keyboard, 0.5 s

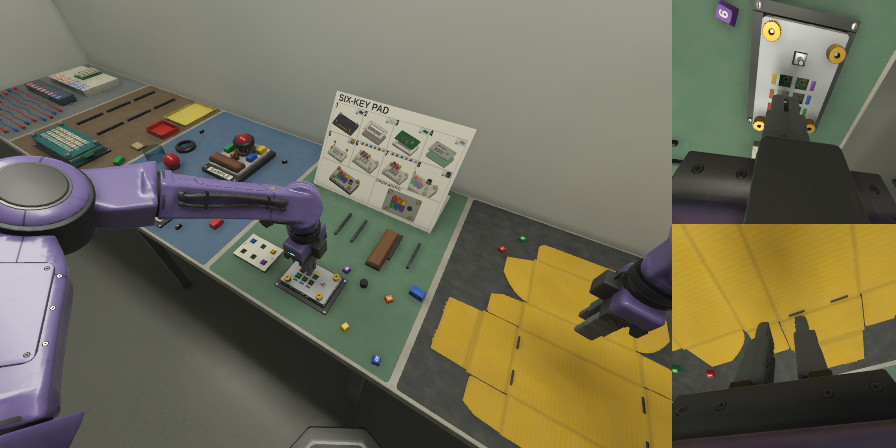R 446 486 195, 0 100 0, -66 0 -75, 24. L -66 574 374, 0 100 0, -52 0 -85, 3. Base. Camera 638, 0 75 66, 100 0 0

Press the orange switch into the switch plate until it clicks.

L> f8 s1 x3
